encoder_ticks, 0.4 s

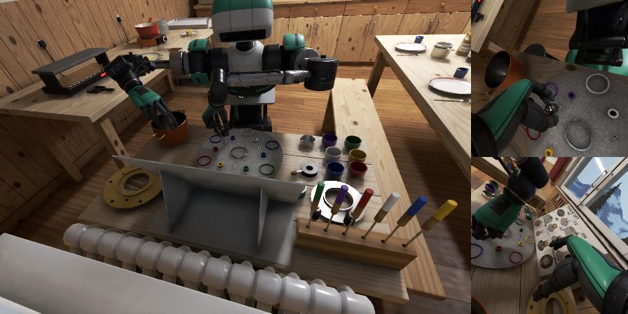R joints 135 84 -94 112 123 -59 -30, 546 -250 886, 14 21 -97, 55 79 26, 96, tips 15 -12 123, 23 106 124, 6 106 125, -10 40 67, -21 39 60. L joints 123 14 -89 95 114 -81 -53, 450 -75 782, 21 23 -95, 66 68 31, 30, tips 15 -24 125, 24 -69 125, 7 -70 125, -10 -40 66, -21 -39 59. Torso joints 58. Base. Camera 1123 78 1261, -73 -12 -67, -10 99 -7
3581,3008,984,3321,3446,1381,1703,96,15,-12,123,23,106,124,6,106,125,-10,40,67,-21,39,60,3445,2204,1033,3134,3342,1129,1446,30,15,-24,125,24,-69,125,7,-70,125,-10,-40,66,-21,-39,59,58,0,0,2048

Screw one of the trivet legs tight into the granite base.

3584,3008,986,3322,3446,1378,1705,96,15,-12,123,23,106,124,6,106,125,-10,40,66,-21,39,60,3537,2263,958,3236,3246,1284,2046,30,16,-25,125,24,-69,125,7,-70,125,-10,-40,66,-21,-39,59,56,0,0,2048
